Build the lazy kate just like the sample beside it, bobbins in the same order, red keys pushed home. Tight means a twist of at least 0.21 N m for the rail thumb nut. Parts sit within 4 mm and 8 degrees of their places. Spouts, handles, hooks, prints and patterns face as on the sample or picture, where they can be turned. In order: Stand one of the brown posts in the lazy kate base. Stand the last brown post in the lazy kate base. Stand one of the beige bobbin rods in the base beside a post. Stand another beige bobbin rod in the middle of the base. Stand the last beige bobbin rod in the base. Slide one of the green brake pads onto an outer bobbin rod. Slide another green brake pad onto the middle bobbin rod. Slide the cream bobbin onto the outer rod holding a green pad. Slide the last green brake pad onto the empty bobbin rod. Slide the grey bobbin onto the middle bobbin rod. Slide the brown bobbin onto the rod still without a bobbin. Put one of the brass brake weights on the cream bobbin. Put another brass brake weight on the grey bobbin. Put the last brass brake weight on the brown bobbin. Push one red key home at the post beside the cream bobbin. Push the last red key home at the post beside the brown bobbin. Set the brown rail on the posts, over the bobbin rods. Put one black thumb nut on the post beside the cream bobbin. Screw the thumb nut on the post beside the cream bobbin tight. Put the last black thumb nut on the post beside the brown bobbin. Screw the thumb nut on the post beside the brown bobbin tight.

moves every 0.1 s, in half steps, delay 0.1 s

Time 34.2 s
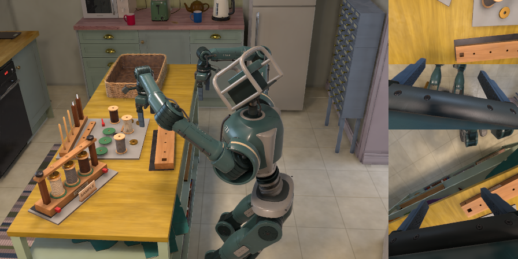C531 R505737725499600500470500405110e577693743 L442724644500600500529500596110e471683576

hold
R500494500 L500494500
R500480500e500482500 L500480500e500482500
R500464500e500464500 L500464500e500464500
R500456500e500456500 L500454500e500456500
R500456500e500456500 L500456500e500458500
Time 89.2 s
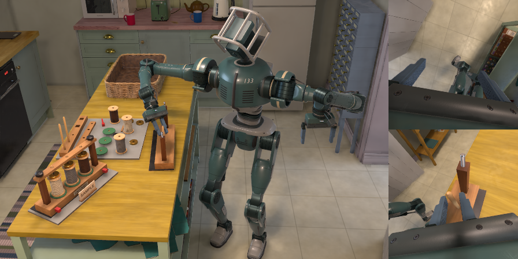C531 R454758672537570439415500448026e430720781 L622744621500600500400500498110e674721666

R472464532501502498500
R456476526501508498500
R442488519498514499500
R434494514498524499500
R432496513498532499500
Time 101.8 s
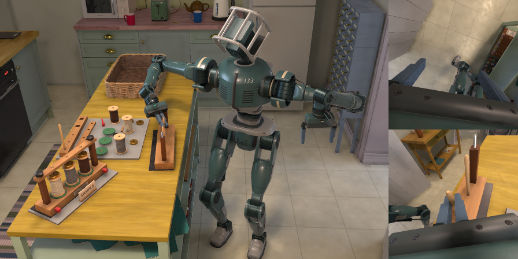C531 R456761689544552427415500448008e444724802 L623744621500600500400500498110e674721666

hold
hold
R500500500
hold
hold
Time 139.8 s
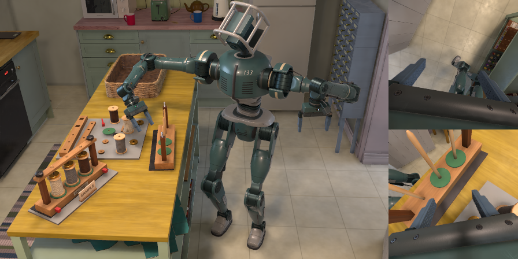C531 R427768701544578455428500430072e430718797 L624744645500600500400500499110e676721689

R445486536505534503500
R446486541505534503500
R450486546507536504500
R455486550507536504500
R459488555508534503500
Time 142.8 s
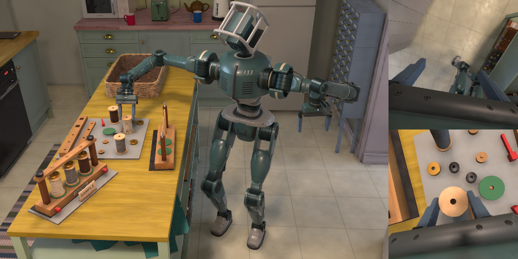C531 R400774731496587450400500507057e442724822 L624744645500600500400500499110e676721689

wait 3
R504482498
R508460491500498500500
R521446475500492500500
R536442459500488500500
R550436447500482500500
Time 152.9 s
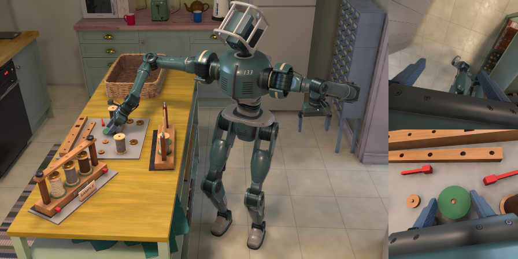C531 R373790730434574487481499598068e432721803 L624744645500600500400500499110e676721689

hold
R501480498
R505462496498498499500
R514460493498490499500
R521468490500480500500
R525476488500472500500
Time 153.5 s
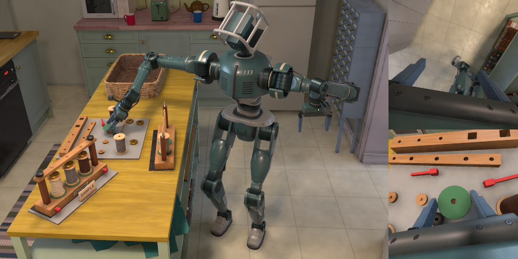C531 R376782729436574482473500596068e434721807 L624744645500600500400500499110e676721689

R525478488500468500500
R525482488500464500500
R526482486498464499500e519510529
R526482486498464499500e517512528
R526482486500464500500
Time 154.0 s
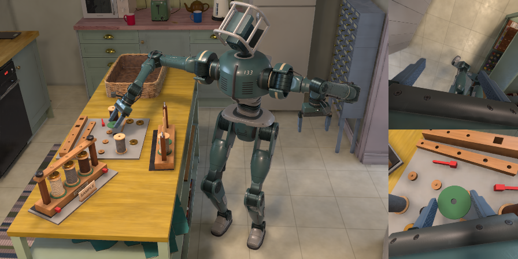C531 R382777726444574463446500584068e437722815 L624744645500600500400500499110e676721689

R528484487500462500500
R527484489500462500500
R527484489500464500500
R528482490500464500500
R529482488500462500500
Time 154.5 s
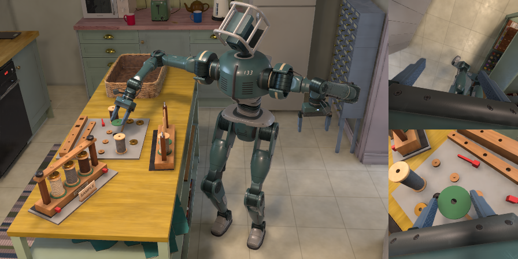C531 R391772722462574445418500557068e441723821 L624744645500600500400500499110e676721689

R528482490500462500500
R527484489500464500500
R528482490500462500500
R530482491500462500500e499506497
R528484490500464500500e498508496
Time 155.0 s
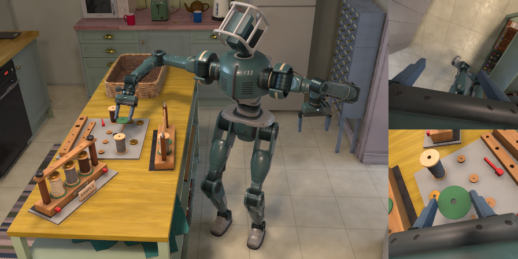C531 R398768719481574436404500528068e442723822 L624744645500600500400500499110e676721689

R528484490500462500500
R530484491500462500500
R529482493500464500500
R529482493500464500500
R529482493500464500500
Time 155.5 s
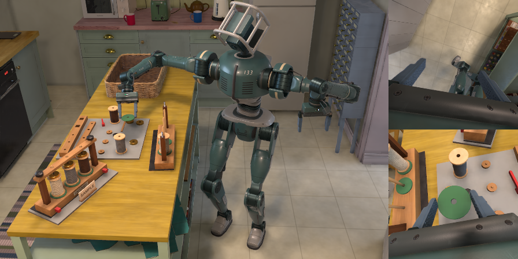C531 R406763717505574433400500493068e440724819 L624744645500600500400500499110e676721689

R529484493500464500500
R529482493500462500500
R528482494500462500500
R529484495500464500500
R529484495500464500500
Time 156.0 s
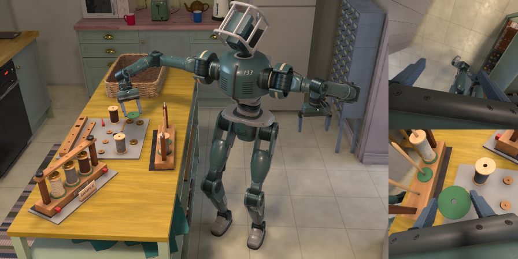C531 R415758715530575440410500455068e436721813 L624744645500600500400500499110e676721689

R528484494500464500500
R528484494500464500500
R528482497500464500500
R528482497500464500500
R527484496501464498500
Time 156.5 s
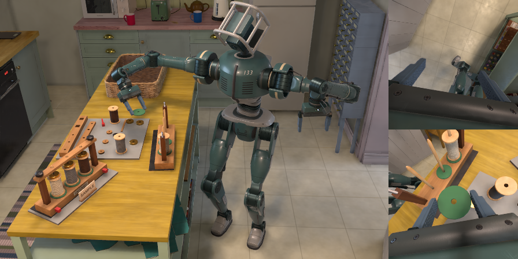C531 R422753714547575453429500430068e433719806 L624744645500600500400500499110e676721689

R527484496501464498500
R527482496500464500500
R527482499500462500500
R526484498500464500500e493478464
R526486498500464500500e493478464
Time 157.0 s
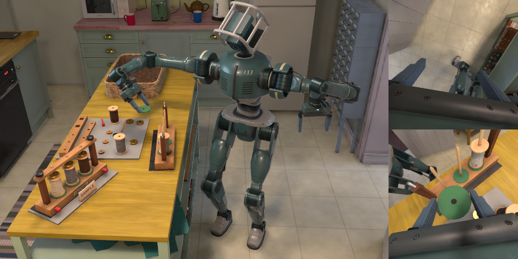C531 R430749713561574473458501409068e430716796 L624744645500600500400500499110e676721689

R526484498500464500500
R526486498500464500500
R524486497500466500500
R523488498500470500500
R517494499500476500500
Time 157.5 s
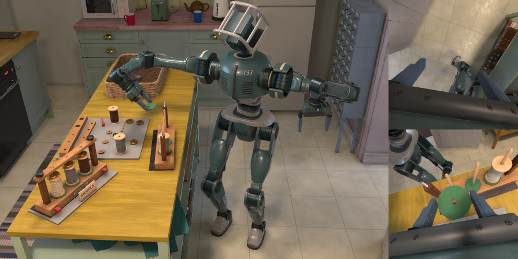C531 R436745712566575494491501400068e428711786 L624744645500600500400500499110e676721689

R513500499500482500500
hold
R501500498500498500500
hold
hold
R523500501
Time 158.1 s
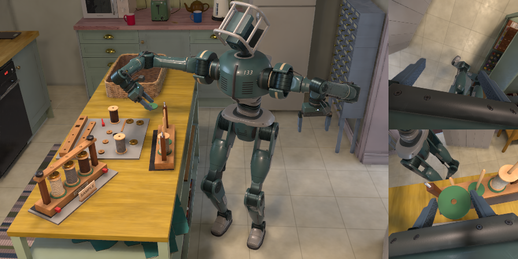C531 R439744712567575502502501400068e428710782 L624744645500600500400500499110e676721689

R548500503
R563500503
R564502501498500499500
R548508500
R528516502
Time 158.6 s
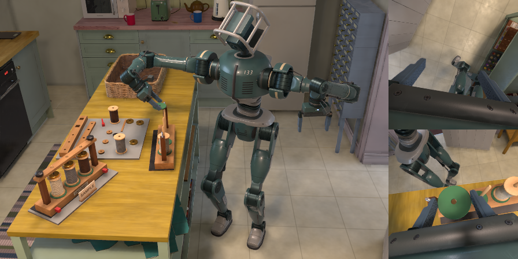C531 R451745713566575501502500400068e428711785 L624744645500600500400500499110e676721689

R513520502
R504522501
R500530500
R497540501
R497556501e500504500
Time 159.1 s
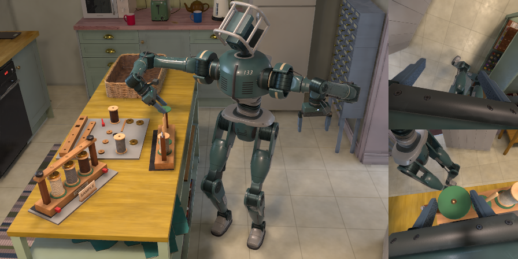C531 R455752713567574501502500400068e428714787 L624744645500600500400500499110e676721689

R500570500
R500578500
R500584500
R498580499
R497574501
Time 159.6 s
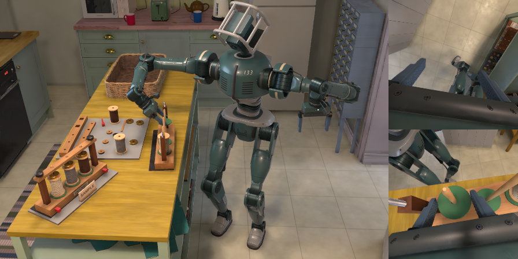C531 R455770713567574501502500400068e427716785 L624744645500600500400500499110e676721689

R499558502
R500540500500500500510
R500520500499500502507
hold
hold
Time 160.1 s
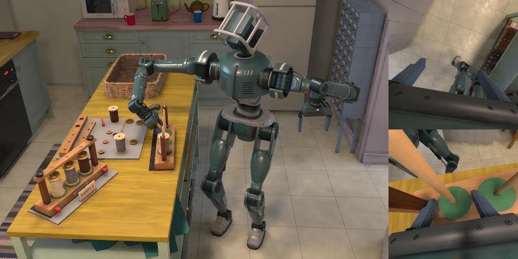C531 R455784713567575501502500400075e427720783 L624744645500600500400500499110e676721689

hold
hold
hold
hold
hold
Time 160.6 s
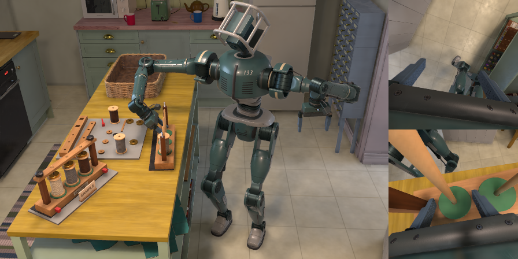C531 R455784713566575501502500400075e427720783 L624744645500600500400500499110e676721689

R482480498
R465462499
R457454500
R460454500e501484496
R466456497500502500500e501480496
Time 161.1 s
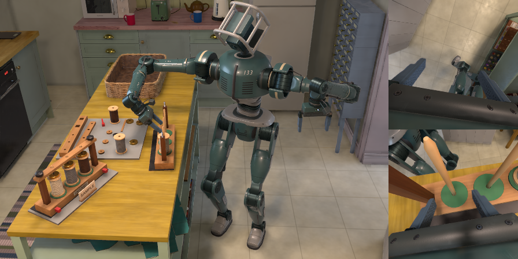C531 R447776713566575501502500400075e427719784 L624744645500600500400500499110e676721689

R473462494502508501500e500490500
R473468490501516503500e502492508
R468472486499524504500e501494510
R459474478501530506500
R454480475503534507500
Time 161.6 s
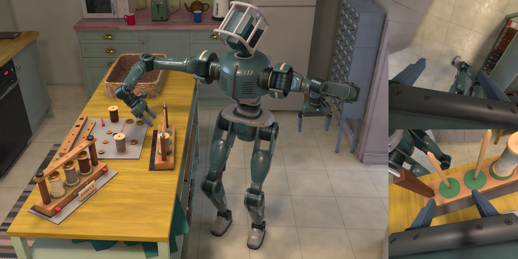C531 R438766710564576491487500401075e427715785 L624744645500600500400500499110e676721689

R451482473503536507500
R448486473501536506497
R447488475501534506500
R447490475503536507500
R447492472503536507500
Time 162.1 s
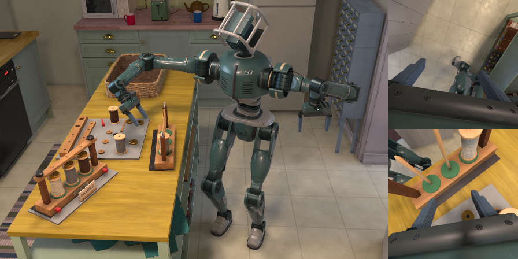C531 R423762702552580471451500413072e427714785 L624744645500600500400500499110e676721689

R447494472503534507500
R446496474504536508500
R444498475506536506500
R444498475504536505500
R446500476504536505500e499486480
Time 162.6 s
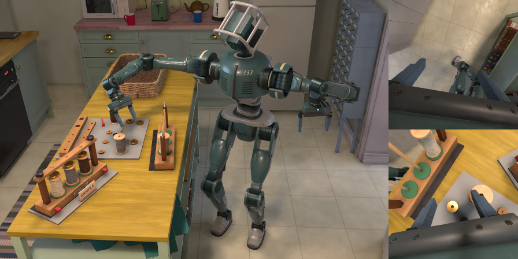C531 R409760695537584460427500432072e427713782 L624744645500600500400500499110e676721689

R449502479504532505500e500486481
R453500481505530503500
R462504485503524502500
R473508490503518502500
R488506497
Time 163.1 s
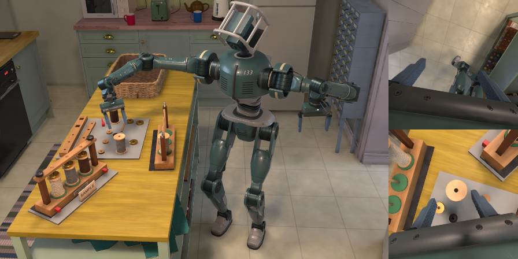C531 R396761690522587455410500456072e427711776 L624744645500600500400500499110e676721689

hold
R500500500499500502500
hold
hold
R506516492
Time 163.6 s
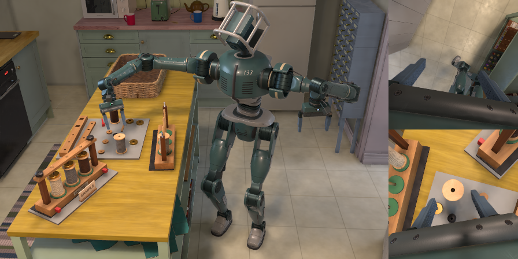C531 R395761690521587455410499457072e427711776 L624744645500600500400500499110e676721689

R509534482
R510546478
R510546478
R509540482
R507528486
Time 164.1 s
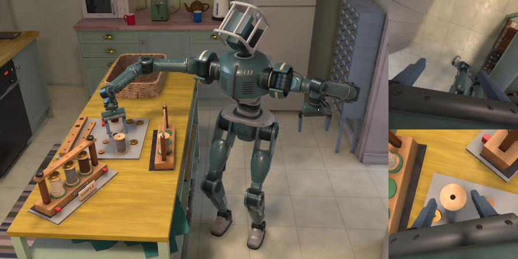C531 R398772685521587455410500456072e427714772 L624744645500600500400500499110e676721689

R503516492
hold
hold
hold
R500500500501500498467
hold
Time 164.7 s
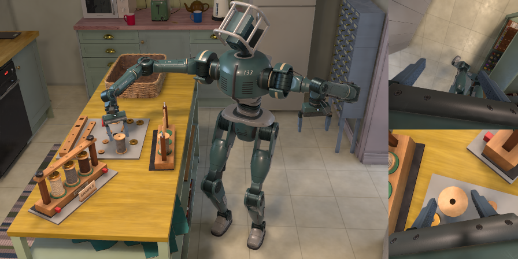C531 R398774684522587455410500457070e427715770 L624744645500600500400500499110e676721689

R500500500500500500500
hold
hold
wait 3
R503480502
R509460504
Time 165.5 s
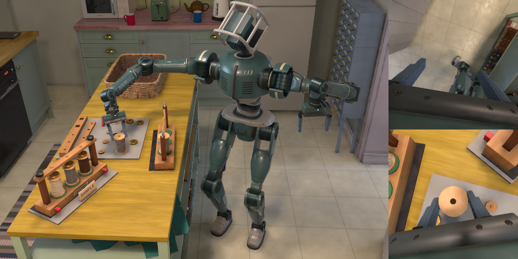C531 R398774684522587455410500457057e427715770 L624744645500600500400500499110e676721689

R527448510
R544444520500498500500
R557438526500496500500
R566434527501496498500
R569432529501494498500
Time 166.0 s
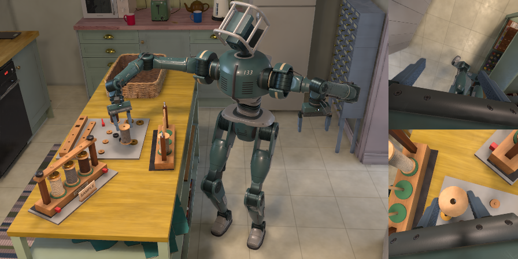C531 R409759688522587456411500455057e428710783 L624744645500600500400500499110e676721689

R571432530
R571434530499496497500
R569434529499494497500e508490532
R569434529
R569434529500496500500
